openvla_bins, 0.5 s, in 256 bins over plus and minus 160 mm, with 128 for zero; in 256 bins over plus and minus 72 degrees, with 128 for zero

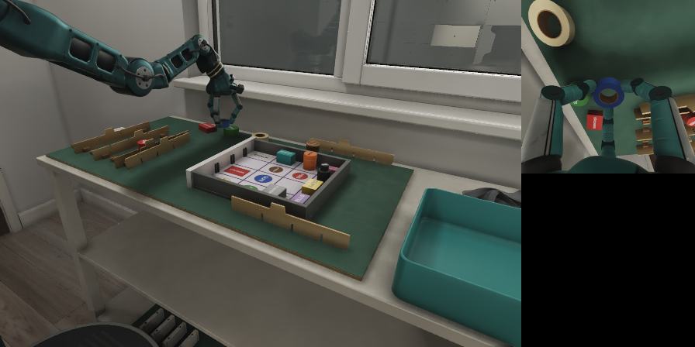R -129 -180 1112, -1 90 44, -96 12 -26, 42, tips 0 -29 152, 25 14 152, -26 15 152. Base. Camera 407, 1 -90 -43

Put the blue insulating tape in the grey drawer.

179 152 59 128 158 143 47 128 128 128 128 128 128 128 128 128 128 128 128
